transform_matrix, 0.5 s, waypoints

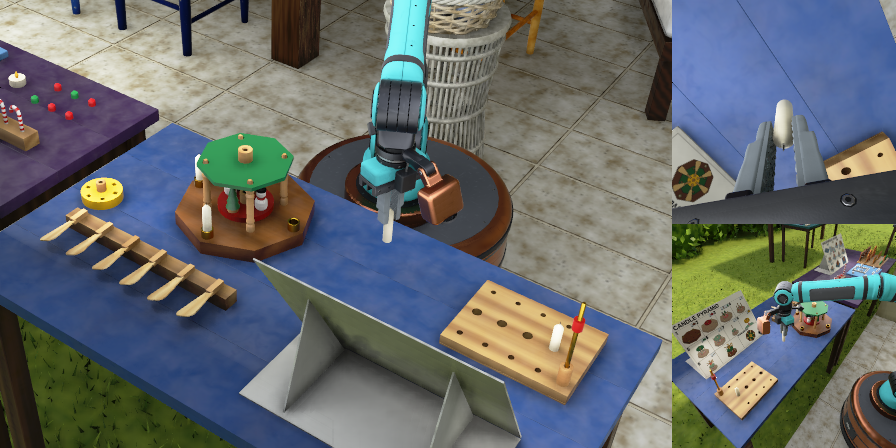R 697 320 156, 0 1 -100, -93 37 0, 16. Camera 1942 957 1230, -67 -40 -62, -54 84 5
matrix: -0.372 -0.928 0.003 0.697 -0.928 0.372 0.009 0.320 -0.009 0.000 -1.000 0.156; gripper: 0.016

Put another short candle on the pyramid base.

matrix: -0.504 -0.863 0.000 0.702 -0.863 0.504 0.003 0.137 -0.003 0.002 -1.000 0.141; gripper: 0.000
